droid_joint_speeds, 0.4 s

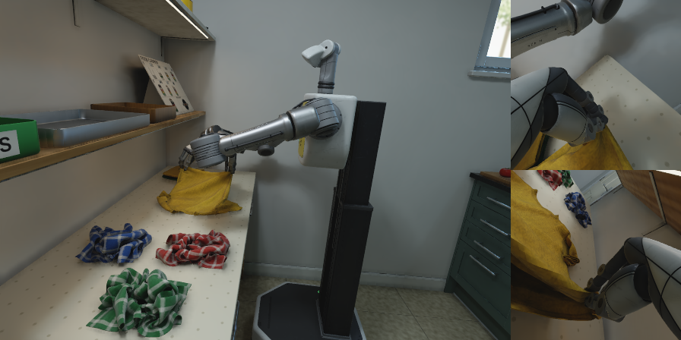R joints 33 42 -24 98 82 -56 -57, 700 -190 915, 41 24 -88, 12 94 31, 0, tips 18 44 133, 25 55 136, 3 51 134, -11 49 131. L joints 67 26 -82 115 54 -41 18, 453 -183 917, 0 -17 -98, 1 98 -17, 0, tips 19 -54 131, 25 -59 137, 6 -56 136, -11 -51 132. Torso joints 751. Base. Camera 216 1201 1313, 8 -96 -26, -99 -10 7

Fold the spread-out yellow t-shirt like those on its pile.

[0.09, 0.01, -0.11, -0.06, -0.10, -0.12, 0.14, 1.00, 0.000, 0.000, 0.000, 0.000, 0.000, 0.000, 0.000, 0.000, 0.000, 0.000, 0.000, 0.000, 0.01, -0.06, -0.03, -0.06, -0.02, -0.03, 0.00, 1.00, 0.000, 0.000, 0.000, 0.000, 0.000, 0.000, 0.000, 0.000, 0.000, 0.000, 0.000, 0.000, 0.000, 0.000, 0.000, 0.000]
